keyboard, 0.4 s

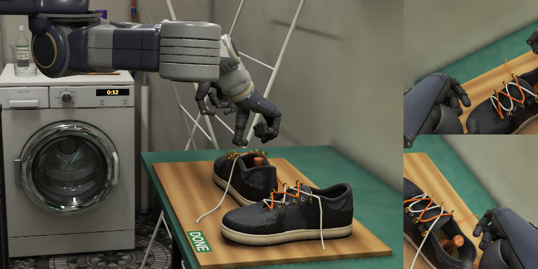R 125 371 1323, 0 100 0, 83 0 55, 24, tips 16 20 106, 16 74 108, 6 44 74, -10 41 65, -22 40 58. L 53 349 1503, 13 96 -23, -97 8 -23, 9, tips 18 -30 106, 18 -64 108, 6 -43 74, -10 -41 66, -22 -39 60. Base. Camera 526, 1 25 97, 100 -3 0

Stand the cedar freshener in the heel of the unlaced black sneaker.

R> a31 r34 s41 ring 0 -1 0 little 1 -1 1
